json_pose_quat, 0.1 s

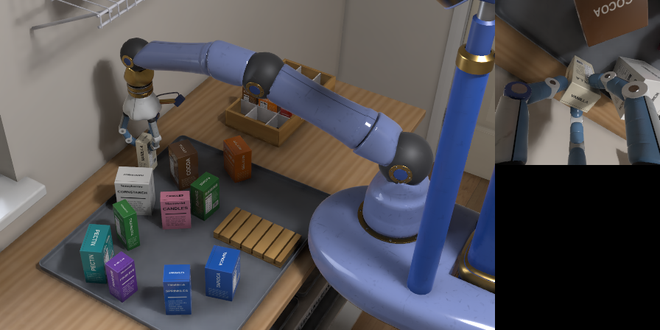R 691 72 120, 0 -1 -100, -16 99 -1, 32, tips 0 -22 145, 22 11 146, -22 11 146. Base. Camera -266 1177 1273, 39 -65 -65, -85 -52 1
{"arm": {"position": [0.691, 0.072, 0.120], "rotation": [0.001, 0.080, -0.997, 0.005], "gripper": 0.032, "thumb": [0.000, -0.022, 0.145], "index": [0.022, 0.011, 0.146], "middle": [-0.022, 0.011, 0.146]}, "base": [0.000, 0.000, 0.000]}

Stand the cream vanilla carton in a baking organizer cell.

{"arm": {"position": [0.691, 0.072, 0.124], "rotation": [0.002, 0.080, -0.997, 0.005], "gripper": 0.018, "thumb": [0.000, -0.018, 0.143], "index": [0.012, 0.007, 0.141], "middle": [-0.011, 0.007, 0.141]}}
